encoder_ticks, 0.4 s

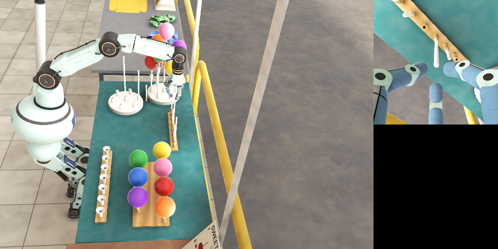R joints 14 44 49 1 79 -109, 612 -160 264, -2 -2 -100, -8 100 -2, 24, tips 0 -20 146, 17 10 146, -17 10 146. Torso joints 252. Base. Camera 143 -1703 1435, 26 72 -65, 96 -27 8
2208,2551,2610,2057,2944,810,24,0,-20,146,17,10,146,-17,10,146,252,0,0,2048

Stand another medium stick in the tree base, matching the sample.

2207,2556,2664,2061,2881,814,24,0,-21,146,17,10,146,-17,10,146,252,0,0,2048
